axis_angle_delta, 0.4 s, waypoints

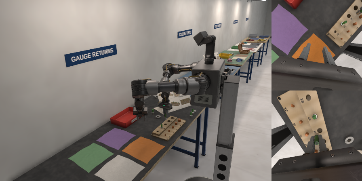R 397 -48 135, -1 -1 -100, 97 -25 -1, 14. L 503 233 213, 12 -33 -94, -94 -35 0, 42. Base. Camera -165 1491 985, 46 -82 -34, -88 -47 -5

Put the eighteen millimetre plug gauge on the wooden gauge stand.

right position: 2.5 12.0 -1.4; rotation: 0.46 -0.63 0.63 0.5; gripper: 0.8
left position: 0.0 0.0 0.0
base: 0.0 0.0 0.0
